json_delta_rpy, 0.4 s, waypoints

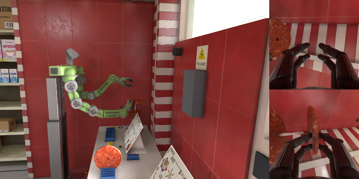R 682 127 365, 48 84 23, -12 -20 97, 8, tips 18 -11 145, 18 13 146, -18 13 146, -18 -11 144. L 667 170 589, 87 43 -26, 23 12 97, 23, tips 19 19 146, 18 -20 147, -18 -20 147, -18 20 147. Base. Camera 484 -1811 864, 11 98 -17, 99 -11 1

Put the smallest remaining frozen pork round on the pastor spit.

{"right": {"position": {"x": -0.3, "y": -0.1, "z": -7.3}, "rotation": {"roll": 0.3, "pitch": -0.3, "yaw": 0.0}, "grip": 0.00, "thumb": {"thumb_x": -0.2, "thumb_y": 27.1, "thumb_z": -15.1}, "index": {"index_x": 0.0, "index_y": -46.0, "index_z": -36.0}, "middle": {"middle_x": 0.0, "middle_y": -45.0, "middle_z": -36.0}, "ring": {"ring_x": 0.0, "ring_y": 38.1, "ring_z": -24.0}}, "left": {"position": {"x": -0.6, "y": -0.1, "z": 0.3}, "rotation": {"roll": 0.1, "pitch": 0.0, "yaw": 0.0}, "thumb": {"thumb_x": 0.0, "thumb_y": 0.1, "thumb_z": 0.8}, "index": {"index_x": 0.0, "index_y": -0.3, "index_z": -0.5}, "middle": {"middle_x": 0.0, "middle_y": -0.8, "middle_z": -0.2}, "ring": {"ring_x": 0.0, "ring_y": 0.1, "ring_z": 0.0}}}
